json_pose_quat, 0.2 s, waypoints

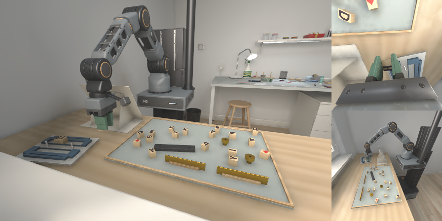R 584 -8 86, 0 0 -100, 100 10 0, 23. Base. Camera 996 361 312, -89 -31 -33, -32 95 -1
{"arm": {"position": [0.584, -0.008, 0.086], "rotation": [0.000, 0.672, 0.741, 0.001], "gripper": 0.023}, "base": [0.000, 0.000, 0.000]}

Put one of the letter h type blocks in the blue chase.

{"arm": {"position": [0.603, -0.063, 0.086], "rotation": [0.000, 0.657, 0.754, 0.001], "gripper": 0.000}}
